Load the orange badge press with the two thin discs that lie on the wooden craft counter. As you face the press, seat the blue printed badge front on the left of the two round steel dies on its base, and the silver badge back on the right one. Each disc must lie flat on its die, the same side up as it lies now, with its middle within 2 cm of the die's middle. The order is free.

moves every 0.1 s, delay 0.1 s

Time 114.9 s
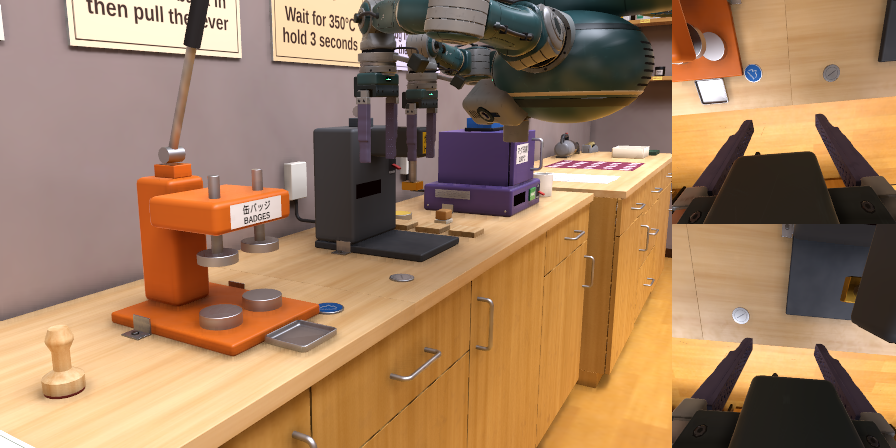C511 R544531592500600500555500583080e581479632 L516525527500600500555500583080e540470477

hold
L498506499500498501500
L494516497500496504500
L489530494501493508500
L484541491501489512500
L481546490501486514500
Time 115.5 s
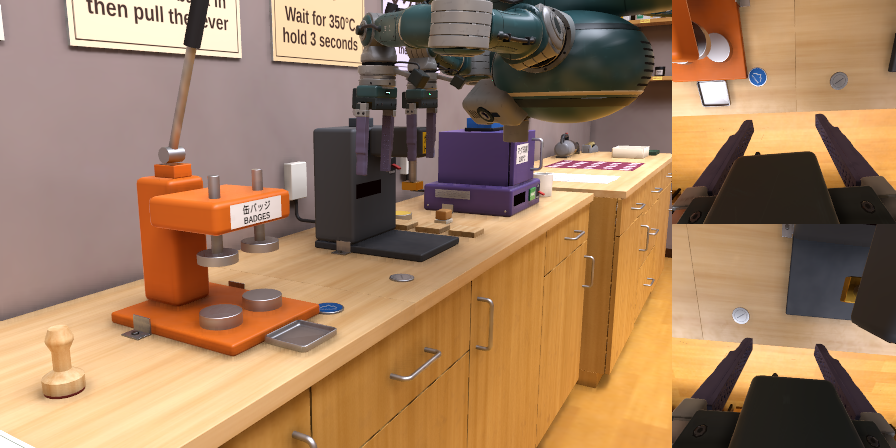C511 R544531592500600500555500583080e581479632 L512535525492600500548504588080e542479475

L481545490501485516500
L482540491501484517500
L484535492502484517500e516522496
L486527493502484517500e513517498
L488522494502484517500
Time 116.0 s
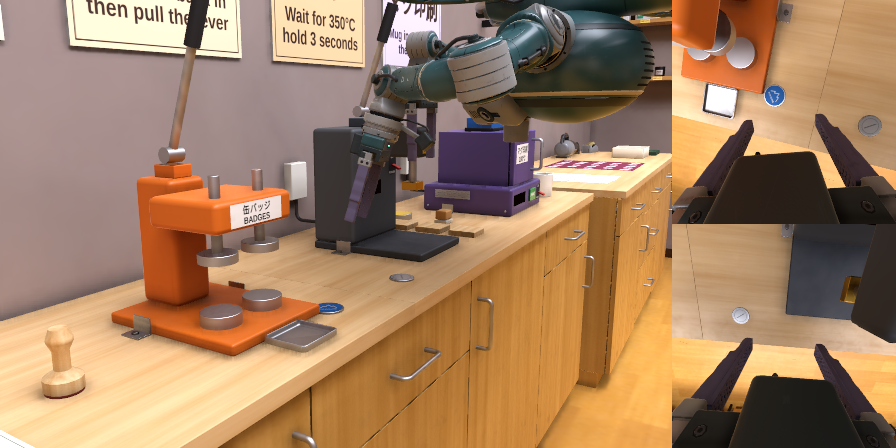C511 R544531592500600500555500583080e581479632 L504553521467594498523510597080e549491473

L490517495501484517500
L491514496501484516500
L491512495501485516500
L492512495502485516500
L493512494502485517500
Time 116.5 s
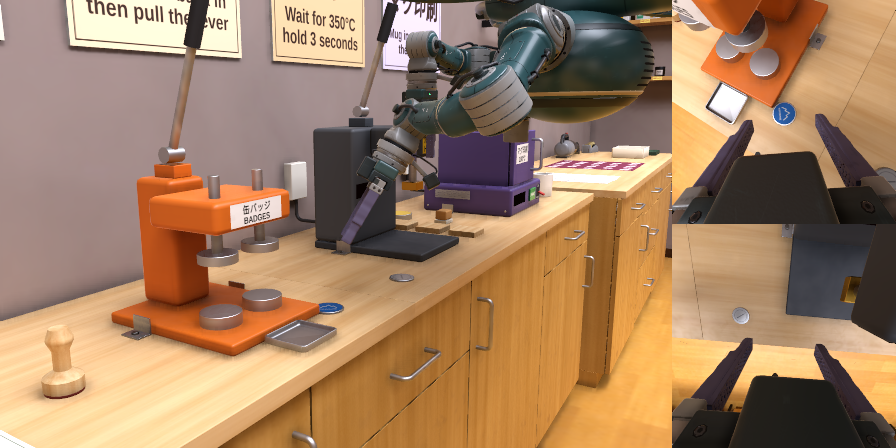C511 R544531592500600500555500583080e581479632 L500560519445583489495510599080e555502475

L493512495501484517500
L493511495501484516500
L493510495501485515500
L495508496501488513500
L497506497501492510500
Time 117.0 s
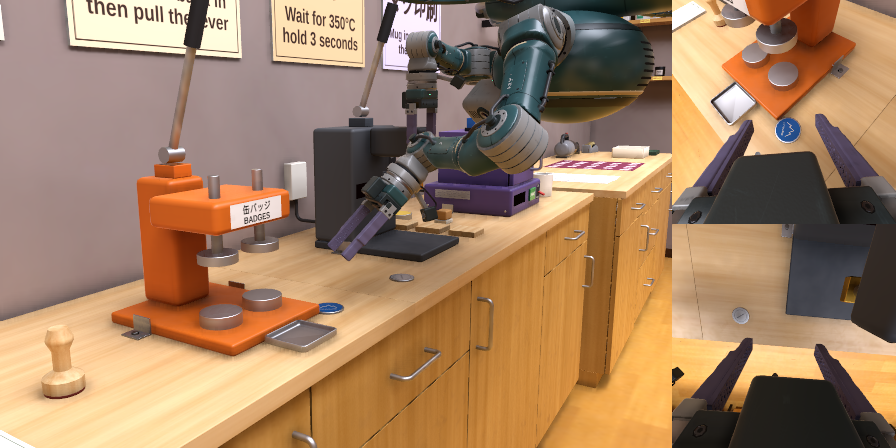C511 R544531592500600500555500583080e581479632 L497565517431568476469502595080e563516482

L498503498500495506500
hold
hold
hold
R500501500 L500501500
R500506500e500506500 L500506500e499505500
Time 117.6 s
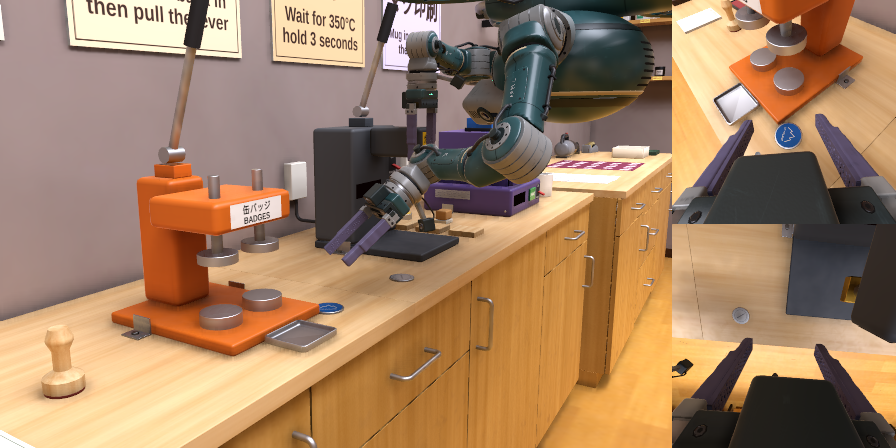C511 R544531592500600500555500583080e581479632 L496566516428564473465500594080e564518483

R500514500e500514500 L500515500e499514500
R500522500e500522500 L500523500e500522500
R500526500e500525500 L500526500e501525500
R500526500e500525500 L500525500e501524500
R500520500e500521500 L500520500e499521499
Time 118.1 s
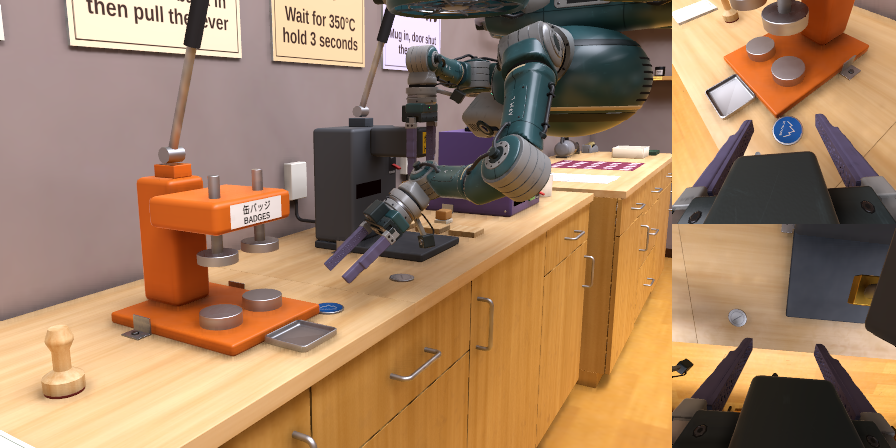C511 R544540592500600500555500583080e581489632 L496576516428564473465500594080e564527484

R500511500 L500511500e499513499
R500503500
hold
hold
hold
hold
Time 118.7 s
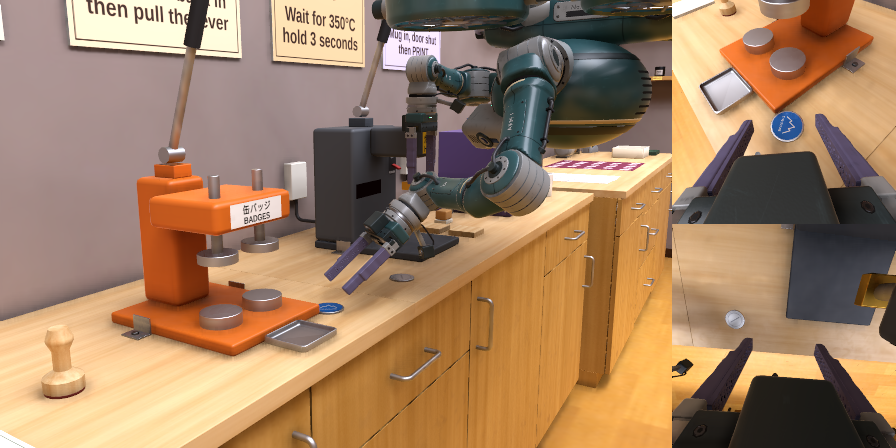C511 R544543592500600500555500583080e581492633 L496578516428564473465500594080e564530483

L495507499500500500490
L490513498
L487518497
L489517498501500500500
L493517498
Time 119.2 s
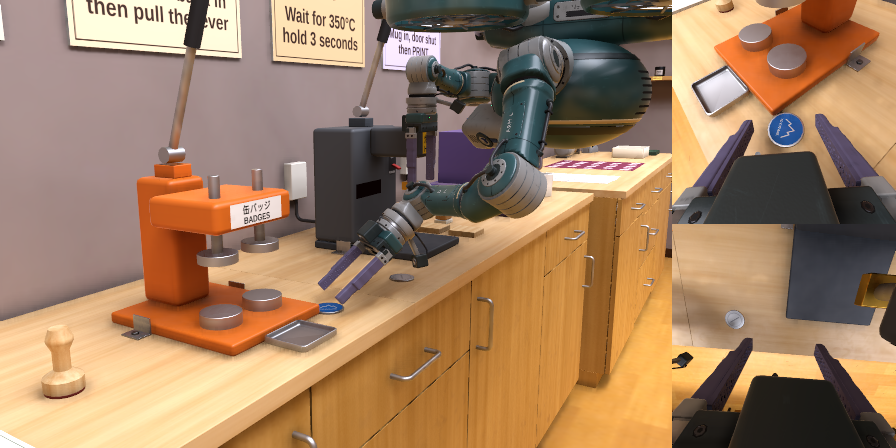C511 R544543592500600500555500583080e581492633 L492584515428564473465500594073e563532485

L496514499
L498510500
L499506500
hold
hold
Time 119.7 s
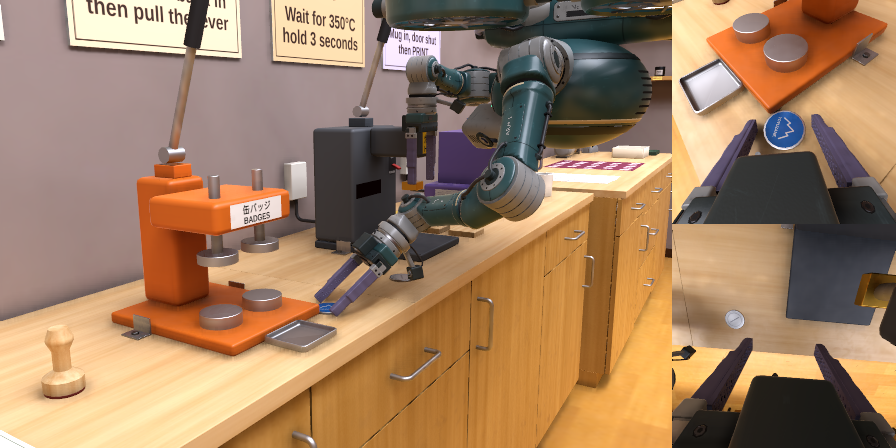C511 R544543592500600500555500583080e581492633 L491588515428564473465500594070e563533487

L500502500500500500460
L500502500500500500460
L500502500500500500460
L500503500501500499460
L500502500501500499460
L500502500501500499490
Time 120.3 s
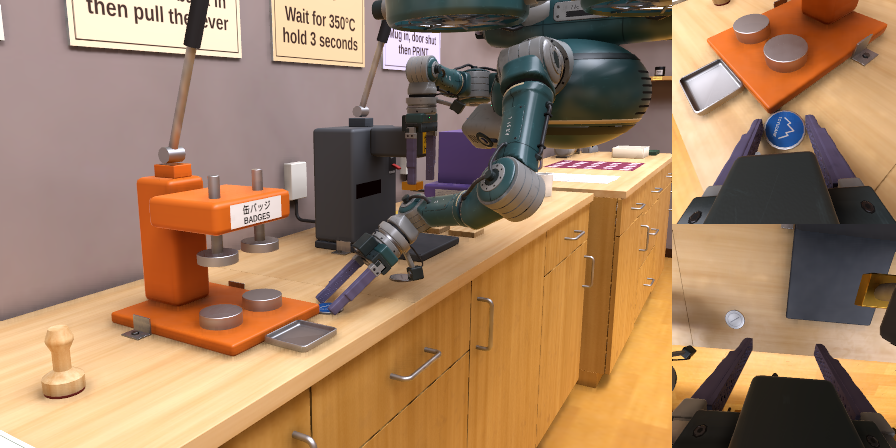C511 R544543592500600500555500583080e581492633 L491588515428564473465500594054e563533487

L501499501500500500490
L503493502500500500490
L503485503
L502476501
L500475500e494490491
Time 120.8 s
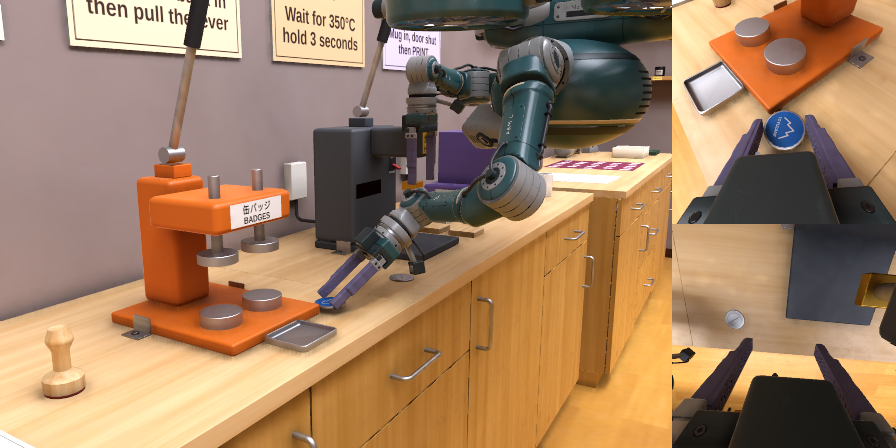C511 R544543592500600500555500583080e581492633 L492583516428564473465500594054e563532486

L499478500500500500500e493491492
L499486500
hold
hold
hold
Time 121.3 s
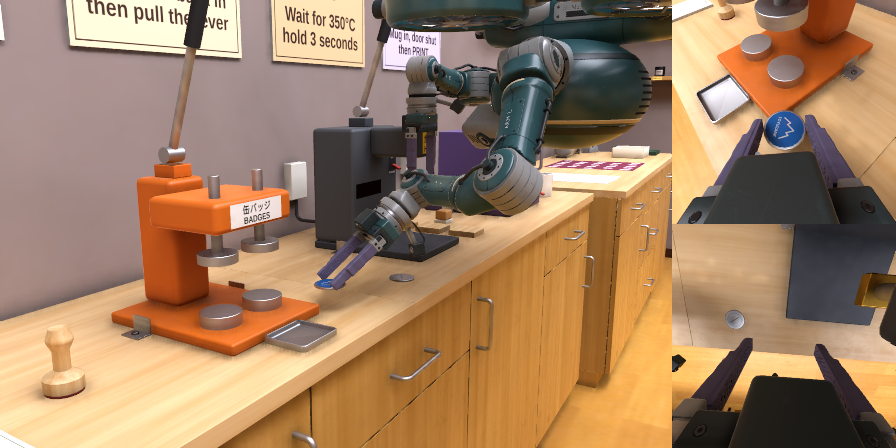C511 R544543592500600500555500583080e581492633 L492577516428564473465500594054e561530484

L500500500
L499500499500501500500
L495498493500504500500
L488496486500507500500
L480493476500512500500
L473491468500517500500
L468490464500520500500
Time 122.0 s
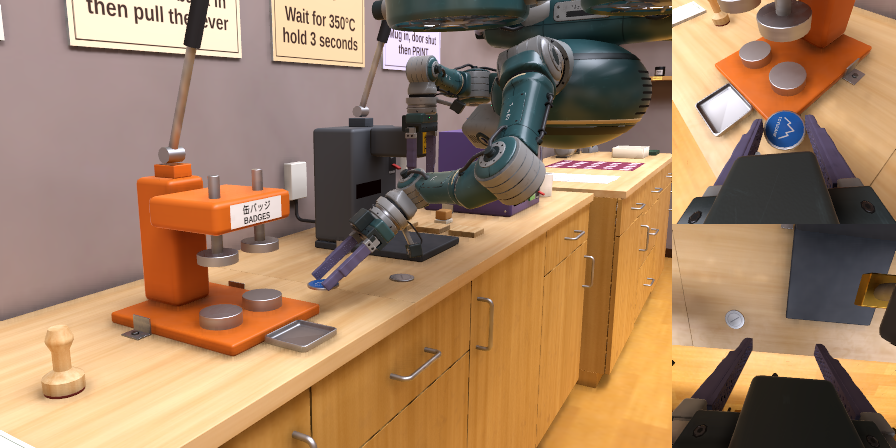C511 R544543592500600500555500583080e581492633 L487575510426564481475500597054e560518474

L467491465500521500500
L466493467500521500500
L467495467500522500500
L467497467500522500500
L468499470500521500500
